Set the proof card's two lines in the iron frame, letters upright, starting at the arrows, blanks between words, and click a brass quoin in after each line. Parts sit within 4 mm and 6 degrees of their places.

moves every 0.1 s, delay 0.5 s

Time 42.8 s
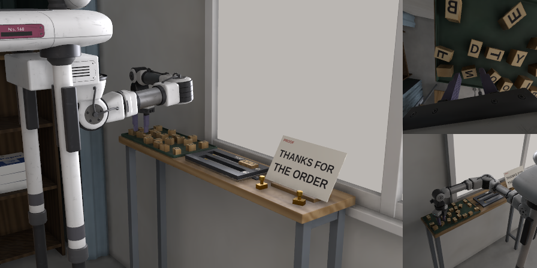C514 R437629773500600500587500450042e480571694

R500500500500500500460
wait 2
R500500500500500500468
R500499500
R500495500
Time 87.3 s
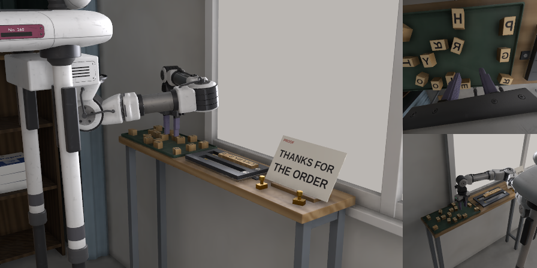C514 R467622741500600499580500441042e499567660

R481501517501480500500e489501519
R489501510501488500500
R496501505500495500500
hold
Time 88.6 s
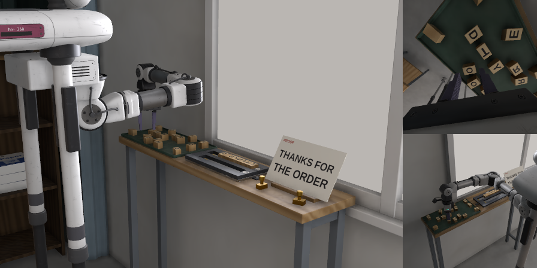C514 R445624762500600500599500516042e488569683

hold
hold
R500500500500500500460
R500500500500500500460
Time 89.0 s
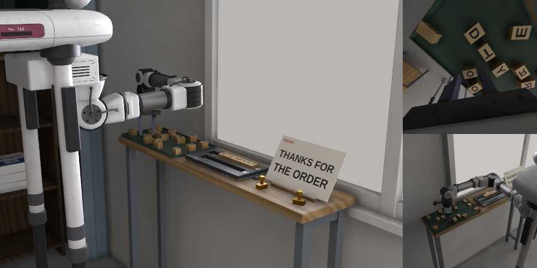C514 R444629762500600500599500515042e488572683

R500500500500500500460
hold
R500500500500500500468
hold
R500499500
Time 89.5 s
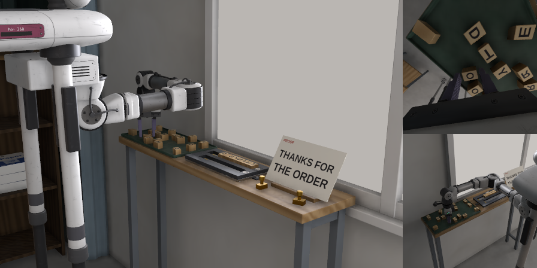C514 R444630762500600500599500515042e488573683

R500494500
R500488500
R500482500
R500480500e499487500
R500486500
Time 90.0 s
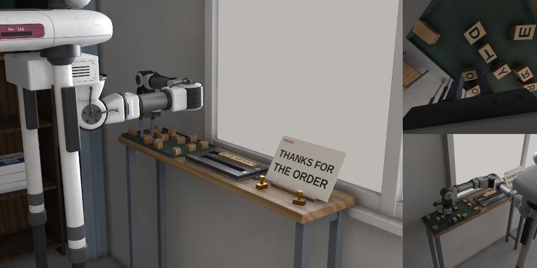C514 R444630762500600500599500515031e488573683

hold
hold
hold
R508497493500499500500
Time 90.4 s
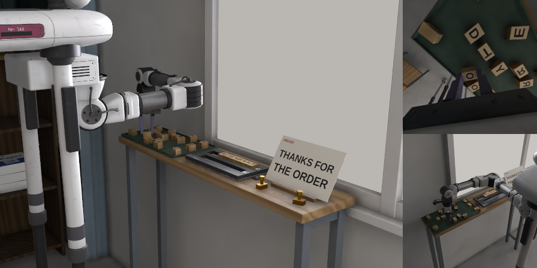C514 R444624762500600500599500515031e488569683

R517494484500497500500
R528494475500494500500
R535496469500493500500e519497462
R538498467500493500500
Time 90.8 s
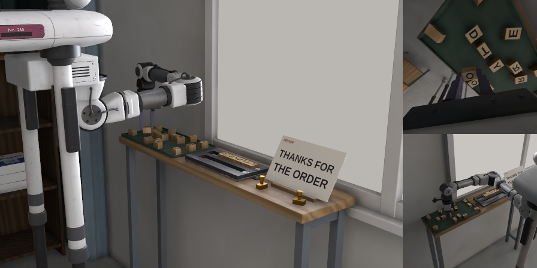C514 R444622762500600500599500515031e488568683

R538499466500493500500
R538500466499492500500e514503458
R539500466499492500500e511500458
R539500466499492500500e509503458
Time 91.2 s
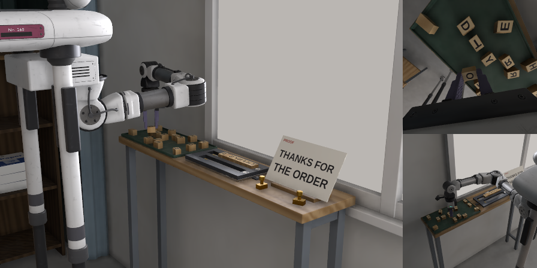C514 R453620754500600500598500521031e494568672

R538500466500493500500e507503456
R538500466500493500500e504502459
R538500466500492499500e502502460
R538500466500492499500e500502462
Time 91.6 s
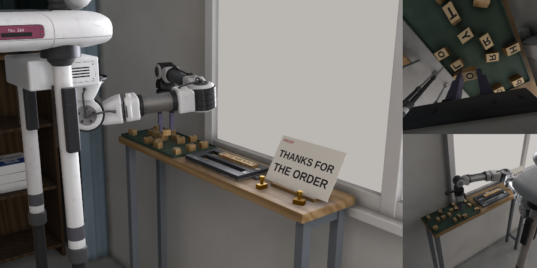C514 R471619737500600500594500533031e501569653

R538500466500493500500e499503462
R539501466499493500500e497504465
R538501467500493500500e496503466
R536504468500493500500e494504469
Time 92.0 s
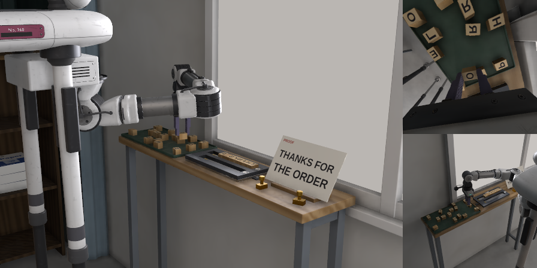C514 R487619723500600500590500544031e503570635

R533505471500494499500
R525507478499495499500
R516504486500496500500
R507504493
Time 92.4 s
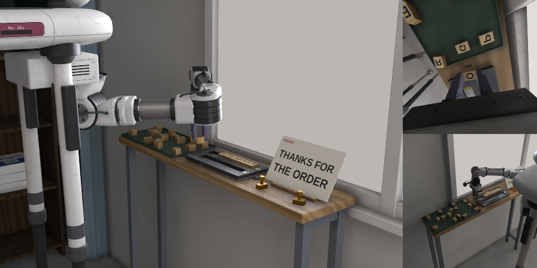C514 R501620710500600500585500552031e501572619

hold
R501500500
hold
R500500500
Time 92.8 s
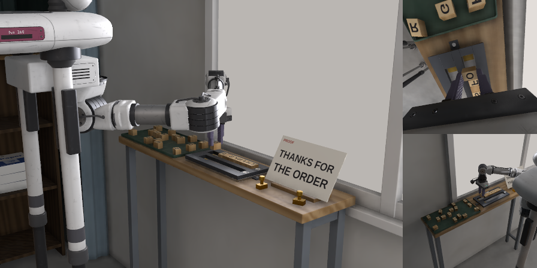C514 R514622698500600500580500560031e499574610

R500504500
R500508499
R500510499
R501510499
R501510499
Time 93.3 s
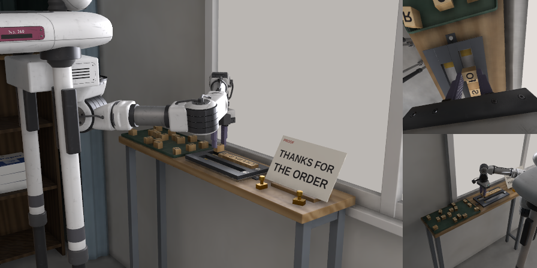C514 R515622698500600500580500560031e499574610

R501509499
R501507499
R501505499
hold
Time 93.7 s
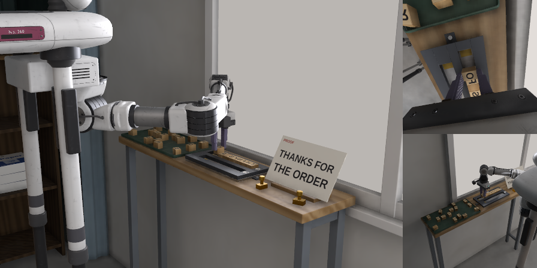C514 R515626697500600500580500560031e499576609

hold
R500502500499501500511
hold
R500502500500500500500
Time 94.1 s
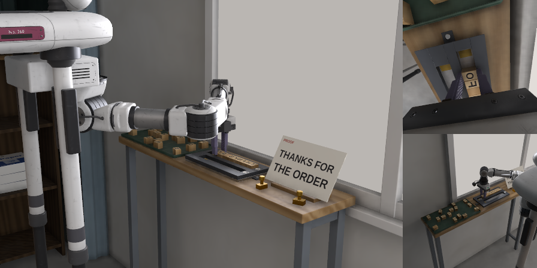C514 R515629697500600500580500560031e499578609

hold
R500500500
hold
R500496500
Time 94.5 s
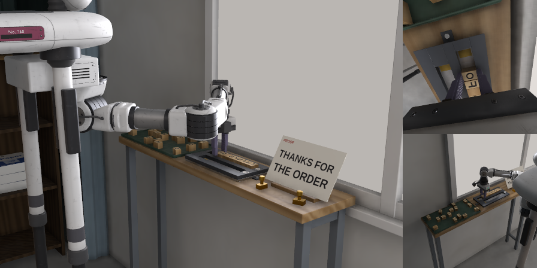C514 R515629697500600500581500559037e499578609

R500490500
R496486505500501500500
R491486514500503500500e503489512
R483489525500506500500
R475492536500508500500
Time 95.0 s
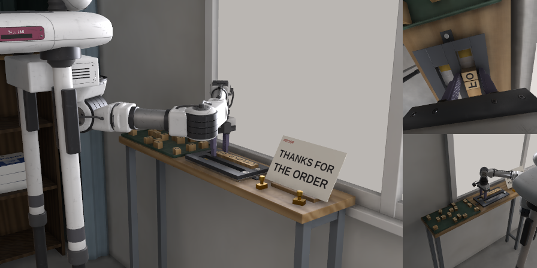C514 R515629697500600500580500560042e499578609

R470494543500509500500
R469497545500510500500e505494543
R469499545500510500500e503495543
R469500544500510500500e500495546
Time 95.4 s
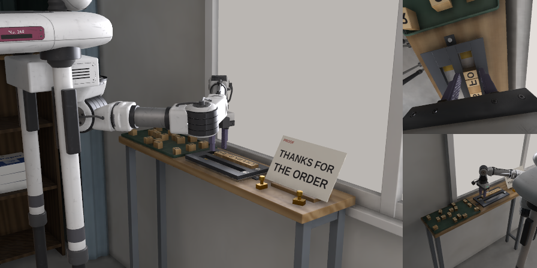C514 R512624702500600500583500556042e500575614

R469501544500510500500e498499545
R469501544501510500500e495498547
R471500543501510500500e493497545
R472502540500509500500e491498542
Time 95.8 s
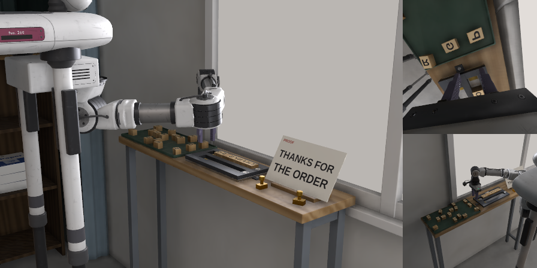C514 R499622721500600500590500543042e503573632

R477501533500507500500
R483501524501505500500
R491501514501503500500
hold
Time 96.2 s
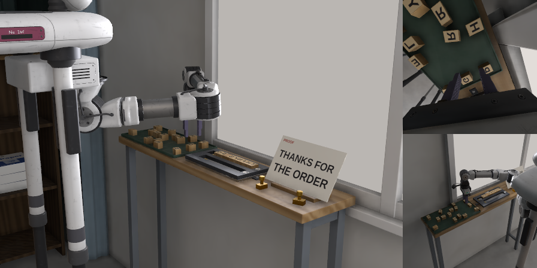C514 R488622738500600500595500531042e501571652

hold
R500500500
hold
R500504500500501500500
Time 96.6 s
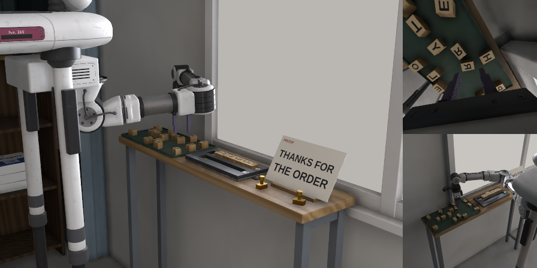C514 R479623751500600500598500521042e498571664

R500510500
R500514500
R500514500
R500511500
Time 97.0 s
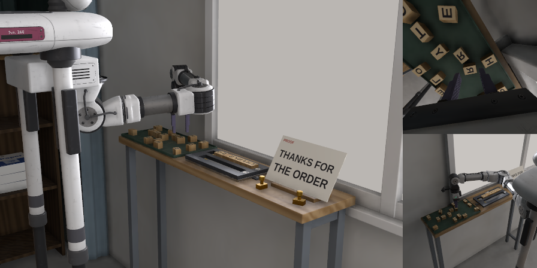C514 R479623751500600500598500521042e498571664

R500507500
R500504500
hold
hold
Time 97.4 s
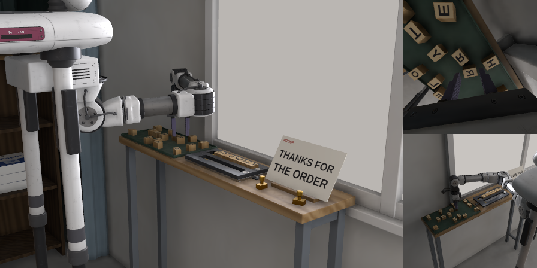C514 R479628751500600500598500521042e498574664

R500500500500500500460
R500500500500500500460
R500500500500500500460
R500500500500500500461
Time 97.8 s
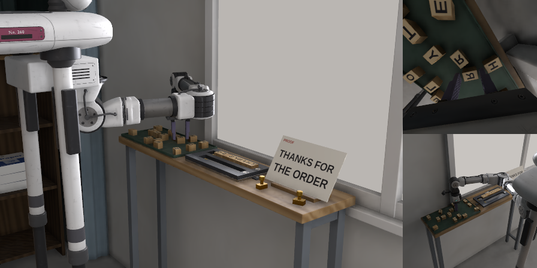C514 R479630751500600500598500521042e498576664

hold
hold
R500499500
R500494500
R500488500e500491499
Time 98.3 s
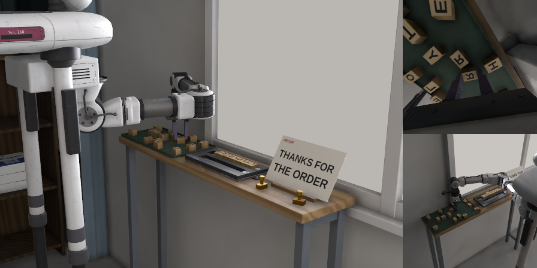C514 R479630751500600500598500521031e498576664

R500482500e500489499
R500479500e499487501
R500486500
hold
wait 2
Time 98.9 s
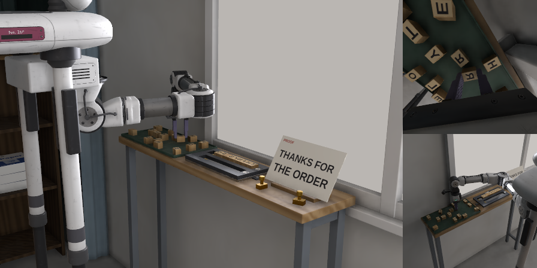C514 R479625751500600500598500521031e498573664

R505497492500498500500
R512494482500495500500
R520494471500493500500
R525496464500491500500e509499463
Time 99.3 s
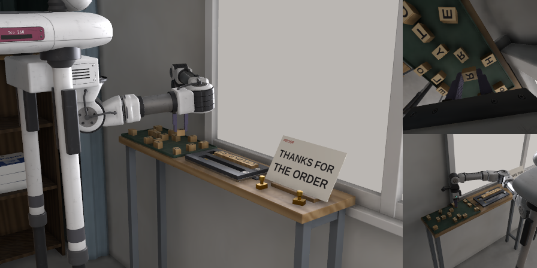C514 R479622751500600500598500520031e498571664

R527498460500490500500e508499459
R527499460499490500500e506500459
R527500460499490500500e504503459
R528500460500490500500e502505457
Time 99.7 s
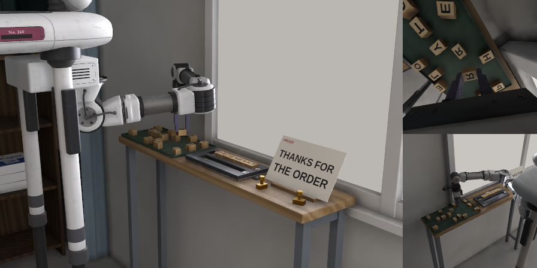C514 R482620746500600500597500525031e500571656

R528500460500490500500e500505459
R527501460499490500500e498504461
R526504463499490500500e496502463
R523506466500491500500
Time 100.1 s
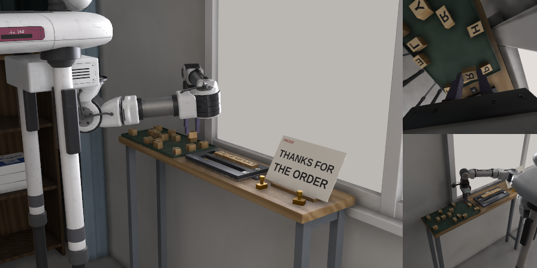C514 R495619727500600500591500540031e502571638

R518506474500494500500
R512505483500496500500
R505504492
hold
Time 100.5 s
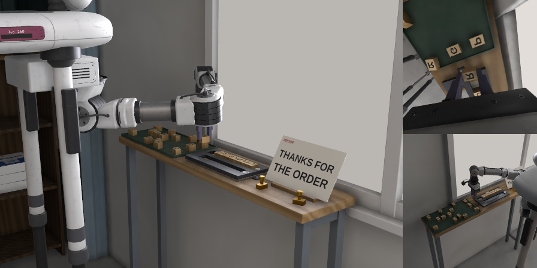C514 R505620712500600500585500552031e502573621

R500500500
hold
R500501500e500497499
R500504500
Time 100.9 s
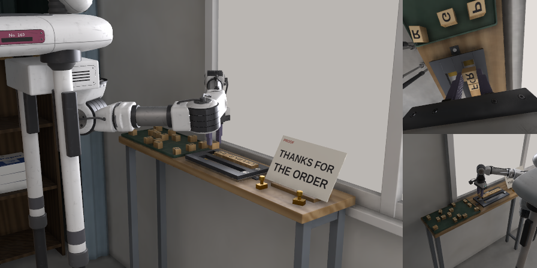C514 R511622702500600500580500559031e500575614

R501508500500499500500
R501511499
R501510499
R501509498
R502508498
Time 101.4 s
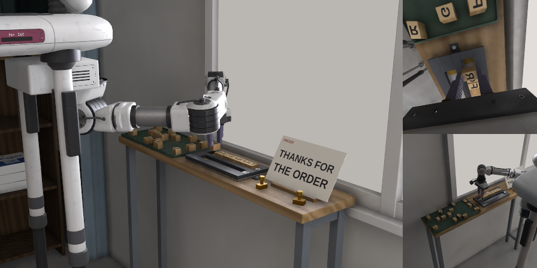C514 R511622702500600500581500559031e500574613

R502507498
R501506499
hold
hold
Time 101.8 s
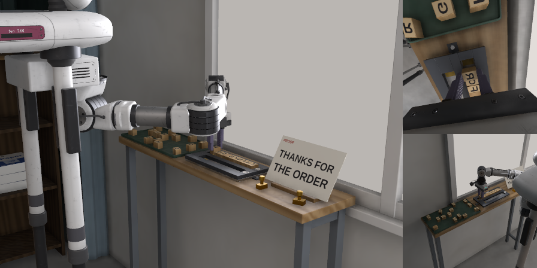C514 R512627702500600500580500560031e500577613

R500502500500500500511
hold
hold
hold
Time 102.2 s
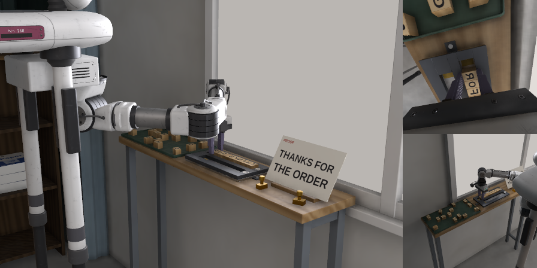C514 R512629701500600500580500560031e500578612

hold
hold
R500496500
R500490500
R496486505500503500500
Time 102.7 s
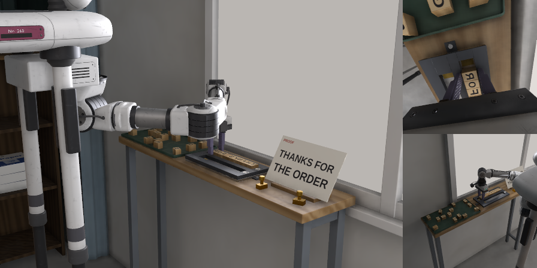C514 R512630701500600500580500560042e500578612

R489485513500509500497
R479488525500516500500
R470492535500523500500e505487533
R465495541500527500500
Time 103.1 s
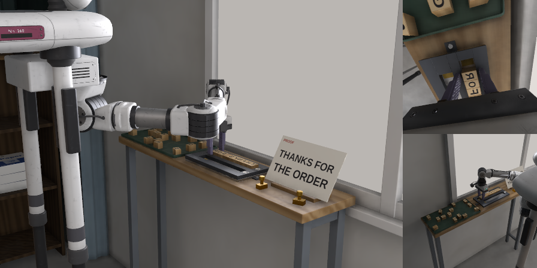C514 R512627701500600500580500560042e500578612

R464497543500528500500
R464498544500529500500
R465500543500529500500e499497546
R464501543500528500500e496494546
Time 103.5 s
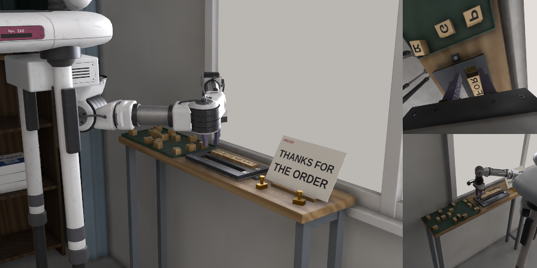C514 R504623711500600500591500541039e502574621

R464501543501528501500e493496547
R464501543501529501500e490498547
R465499543500529500500e487496547
R464500542500529500500e484496547
